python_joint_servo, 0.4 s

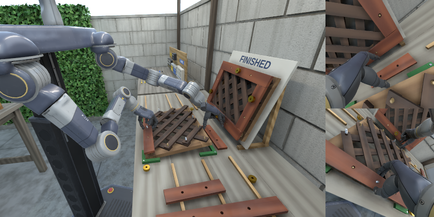R joints -26 35 -68 91 -4 -94 73, 288 185 61, 1 0 -100, 94 35 1, 39, tips 13 19 124, 24 73 125, 7 73 125, -10 43 56, -22 42 51. L joints 37 61 -84 72 27 -66 64, 635 232 74, 2 1 -100, -93 -36 -3, 91, tips 18 -4 127, 23 -105 124, 5 -115 121, -10 -40 66, -21 -39 60. Torso joints 634. Base. Camera 557 -534 536, -22 88 -43, 97 22 -4
right.servo_j([-0.462, 0.606, -1.187, 1.589, -0.070, -1.634, 1.266])
right.gripper.move(0.039)
right.move_thumb(0.013, 0.019, 0.124)
right.move_index(0.024, 0.073, 0.125)
right.move_middle(0.007, 0.073, 0.125)
right.move_ring(-0.010, 0.043, 0.056)
right.move_little(-0.022, 0.042, 0.051)
left.servo_j([0.649, 1.072, -1.467, 1.259, 0.468, -1.160, 1.109])
left.gripper.move(0.091)
left.move_thumb(0.018, -0.004, 0.127)
left.move_index(0.023, -0.105, 0.124)
left.move_middle(0.005, -0.115, 0.121)
left.move_ring(-0.010, -0.040, 0.066)
left.move_little(-0.021, -0.039, 0.060)
torso.move(0.634)
base.move(0.000, 0.000, 0.000)

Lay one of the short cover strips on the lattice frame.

right.servo_j([-0.459, 0.601, -1.191, 1.584, -0.076, -1.626, 1.267])
right.gripper.move(0.023)
right.move_thumb(0.016, 0.033, 0.122)
right.move_index(0.023, 0.067, 0.124)
right.move_middle(0.006, 0.066, 0.124)
right.move_ring(-0.010, 0.043, 0.057)
right.move_little(-0.021, 0.042, 0.051)
left.servo_j([0.652, 1.074, -1.464, 1.280, 0.496, -1.181, 1.093])
left.gripper.move(0.096)
left.move_thumb(0.016, 0.040, 0.108)
left.move_index(0.023, -0.105, 0.125)
left.move_middle(0.006, -0.116, 0.122)
torso.move(0.633)
